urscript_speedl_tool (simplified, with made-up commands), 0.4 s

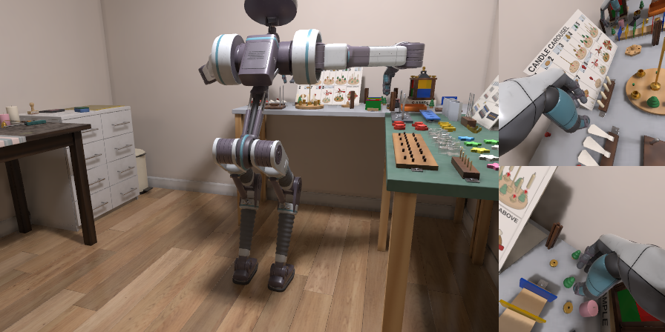R 872 147 2287, 2 100 5, 31 -5 95, 36, tips 21 30 153, 34 86 155, 9 86 154. L 260 67 2401, 0 100 -1, -91 0 -41, 30, tips 21 -33 153, 34 -83 154, 9 -83 154. Base. Camera 1032, -1 26 97, 100 2 0

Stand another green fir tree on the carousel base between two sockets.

right: speedl(in_tool([0.017, -0.002, 0.066, 0.00, 0.00, 0.00]), a=5)
right: rq_move(178)
right: set_thumb([0.000, 0.000, 0.000])
right: set_index([0.000, 0.000, 0.000])
right: set_middle([0.000, 0.000, 0.000])
left: speedl(in_tool([0.000, 0.000, 0.000, 0.00, 0.00, 0.00]), a=5)
left: rq_move(190)
left: set_thumb([0.000, 0.000, 0.000])
left: set_index([0.000, 0.000, 0.000])
left: set_middle([0.000, 0.000, 0.000])
set_base([0.000, 0.000, 0.000])
